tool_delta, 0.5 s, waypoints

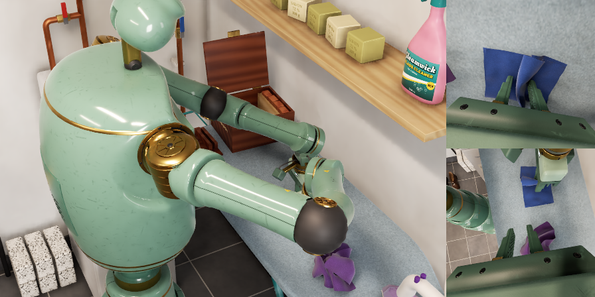R 184 1007 1140, -10 90 43, 89 -12 44, 26. L 202 1117 1317, 0 100 -1, -32 1 95, 33. Base. Camera 2016, -1 58 82, 100 1 0

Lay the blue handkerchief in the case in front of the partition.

L500500500500500500484
